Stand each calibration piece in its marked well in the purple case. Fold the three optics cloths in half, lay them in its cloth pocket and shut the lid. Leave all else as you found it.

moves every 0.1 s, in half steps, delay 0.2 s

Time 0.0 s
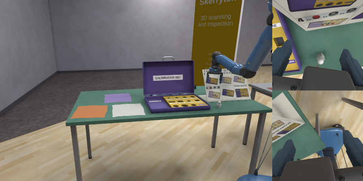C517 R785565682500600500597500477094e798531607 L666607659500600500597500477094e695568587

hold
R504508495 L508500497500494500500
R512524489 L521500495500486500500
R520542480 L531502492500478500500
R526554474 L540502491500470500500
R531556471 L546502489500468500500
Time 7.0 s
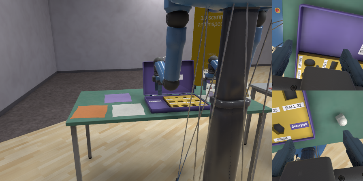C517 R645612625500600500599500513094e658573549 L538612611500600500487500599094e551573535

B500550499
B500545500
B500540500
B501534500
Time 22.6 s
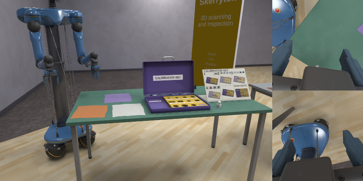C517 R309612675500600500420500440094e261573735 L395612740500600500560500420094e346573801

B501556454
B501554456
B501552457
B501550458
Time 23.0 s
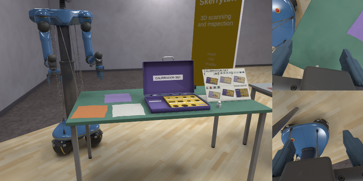C517 R312612687500600500412500452094e273573753 L406612739500600500547500412094e367573806

B501549460
B500546462
B500544463
B500541466
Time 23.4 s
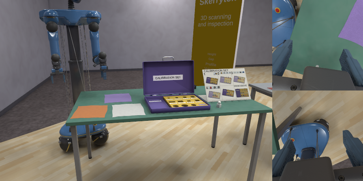C517 R316612697500600500407500464094e286573768 L416612736500600500536500407094e386573808

B500539468
B500536470
B500534472
B500531474
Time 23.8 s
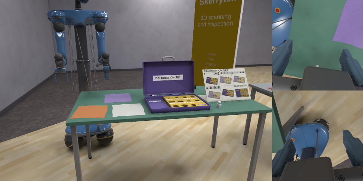C517 R320612705500600500403500474094e298573779 L424612733500600500526500403094e402573808

B500528476
B500525479
B500522482
B500519485
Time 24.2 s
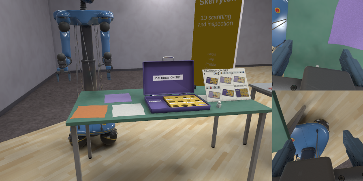C517 R323612710500600500402500482094e308573786 L429612730500600500518500402094e414573806

B499516487
B499513489
B500510492
B500507495
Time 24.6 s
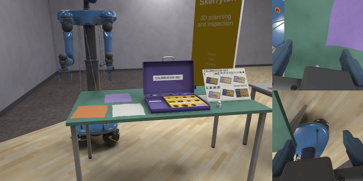C517 R326612714500600500401500486094e314573790 L433612728500600500514500401094e421573805

hold
B500501499
B500503500
B500506500
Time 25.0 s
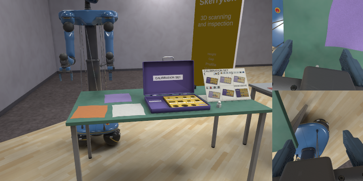C517 R327612715500600500401500487094e317573791 L434612728500600500512500401094e424573805

B500510500
B500513500
B500516500
B500519500
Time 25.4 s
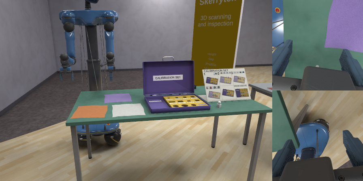C517 R329612715500600500401500488094e319573792 L436612728500600500512500401094e426573805

B500522500
B500524500
B499527500
B499530501
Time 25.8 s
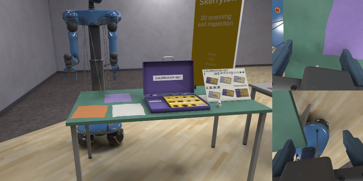C517 R338612716500600500401500488094e328573793 L445612729500600500512500401094e435573806

B500533501
B500536500
B499539500
B499541500
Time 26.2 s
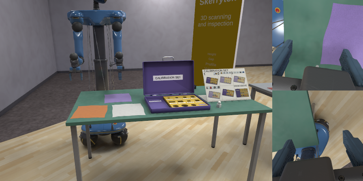C517 R352612718500600500401500487094e341573794 L459612732500600500512500401094e448573808

B500543500
B500545500
B499548501
B499550501
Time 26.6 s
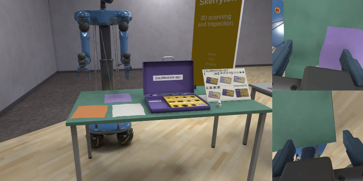C517 R371612721500600500401500487094e359573797 L478612734500600500512500401094e466573811

B499551500
B499553500
B499555500
B500557500
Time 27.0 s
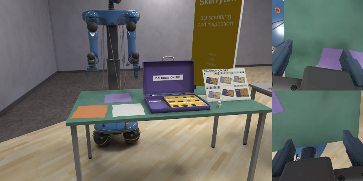C517 R393612724500600500401500487094e380573800 L500612738500600500513500401094e487573814

B500558500
B499559501
B499560501
B499561500
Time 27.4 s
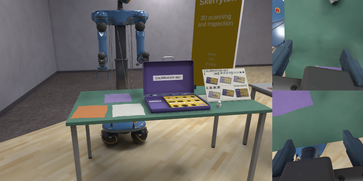C517 R419612727500600500401500487094e406573804 L526612741500600500513500401094e513573817

B499562500
B499563501
B499564500
B499563500
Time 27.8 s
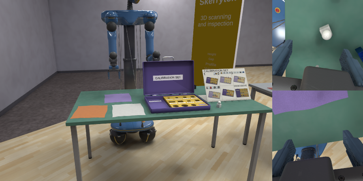C517 R446612731500600500401500487094e433573807 L553612745500600500513500401094e540573821

B499563501
B500564501
B500564500
B499563500
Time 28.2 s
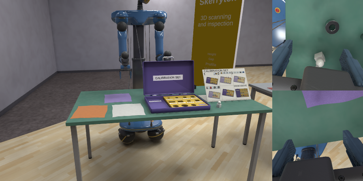C517 R475612735500600500401500487094e461573811 L582612749500600500513500401094e568573826

B499563500
B499562500
B499561501
B499561501
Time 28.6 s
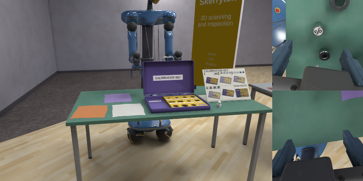C517 R503612739500600500401500487094e489573815 L610612753500600500513500401094e596573830

B499560500
B499559500
B499557500
B499556500
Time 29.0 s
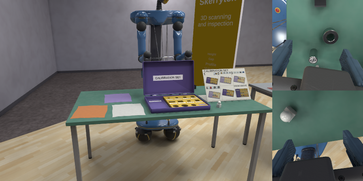C517 R530612743500600500401500487094e516573819 L637612758500600500513500401094e623573834

B499554501
B500552501
B500551500
B499549500
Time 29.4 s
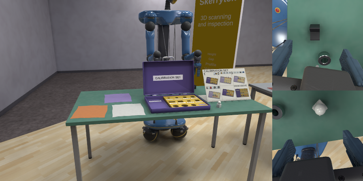C517 R555612747500600500401500486094e541573823 L662612761500600500513500401094e648573838

B499547500
B500544500
B500542500
B499539501
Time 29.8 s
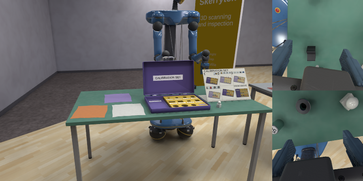C517 R576612750500600500401500487094e563573826 L683612764500600500513500401094e670573841

B499537501
B500535500
B500532500
B499529500
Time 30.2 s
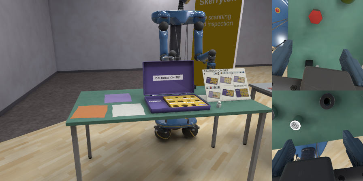C517 R593612752500600500401500486094e581573829 L700612767500600500513500401094e687573844

B499526500
B500523500
B500520500
B500518500
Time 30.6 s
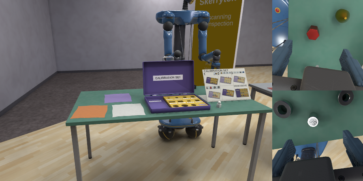C517 R606612754500600500401500486094e594573831 L713612769500600500513500401094e701573846

B500515500
B500511500
B500508500
B500505500
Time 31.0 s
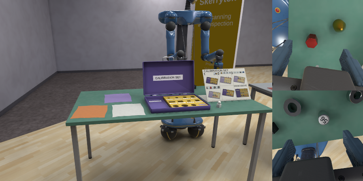C517 R613612755500600500401500486094e602573832 L720612770500600500513500401094e709573847

hold
hold
R497504500 L500502497500508500500
R497506500500500500495 L503508493500518500496
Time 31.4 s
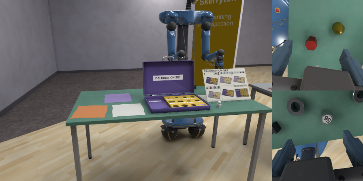C517 R615612756500600500401500486094e604573832 L722612770500600500513500401094e711573847

R497510500 L503512490500526500500
R496512498500500500493 L505512489500532500494
R494512499 L505512489500534500500
R494512499500500500497 L503512488500534500495
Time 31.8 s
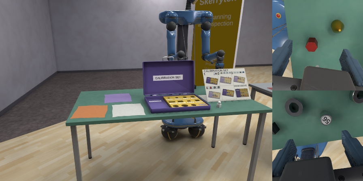C517 R614614755500600500401500486087e604573833 L722614769500600500498500400094e711573846

R493512497 L503514488500534500500
R493512497500500500497 L503514488500534500500
R496512498 L505514489500534500500
R496514498500500500497 L505514489500534500496
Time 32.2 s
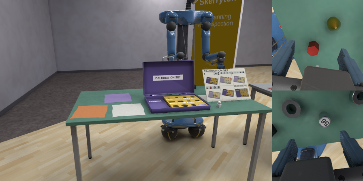C517 R613617755500600500401500486081e604573833 L723617766500600500471500404085e711573844

R494512499 L503514488498534501500
R494512499500500500497 L503512488498532501497
R494512499 L503512488499532498500
R494512499500500500497 L505514489499534498500
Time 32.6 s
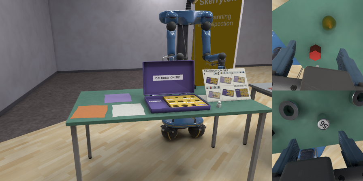C517 R611620755500600500401500486075e603573833 L724620763499600500447500415078e712572842

R494512499 L505514489500534500500
R496512498 L503514488500534500496
R496512498 L503512488500534500500
R493514497500500500495 L505514489500534500497
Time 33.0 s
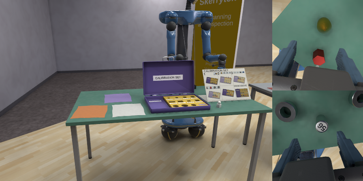C517 R610623754500600500401500486072e603573833 L725624761500600500427500432074e712572840

R493514497 L505514489500532500500
R494512499498500501497 L503512488500532500500
R494512499 L505512487500534500500
R496512498500500500497 L505514489500534500496
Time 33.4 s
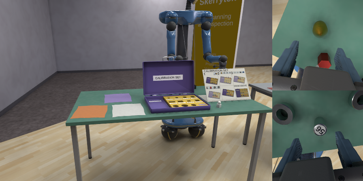C517 R609626754500600500401500486064e603573833 L726627758500600500412500453071e713571837

R496510498 L503514490500532500500
R494510499 L503512490500528500500
R497508500 L504508492500522500500
R497506500 L503506493499516498500
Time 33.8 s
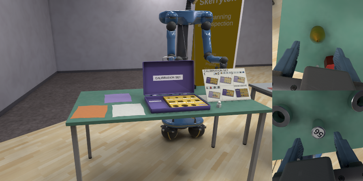C517 R608628753500600500401500486061e603573833 L726630755500600501403500477067e713570834

hold
L500500500500502500500
hold
hold
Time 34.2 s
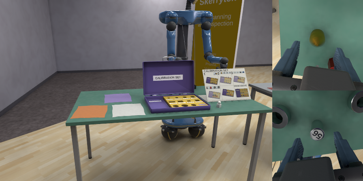C517 R607630753500600500401500486061e603573833 L727631754500600500401500487067e714570833

R500510500500500500497 L500510500498500501497
R500522500500500500494 L498522501
R500532500 L500532503
R502538499499500498496 L498538501
R503540500 L500538500
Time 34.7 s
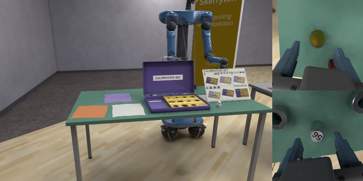C517 R607632753500600500401500486056e603573833 L727634754500600500401500487067e714570833

R501538502 L500538500500500500492
R500528500 L500530500
R500518500 L500518500
R500510500 L500508500
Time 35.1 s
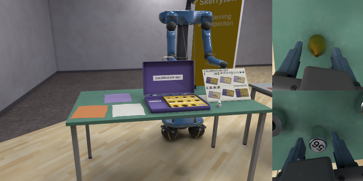C517 R608641753500600500401500486052e603573833 L727642755500600500401500487056e714569832

R500504500500500500497 L500502500
hold
R500498500500500500497
R500498500500500500460 L500500500500500500460
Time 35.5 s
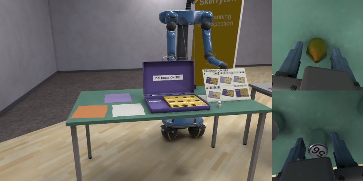C517 R608644753500600500401500486052e603573832 L727645754500600500401500487056e714569831

R500498500500500500460 L500500500500500500460
R500500500500500500465 L500500500500500500460
hold
hold
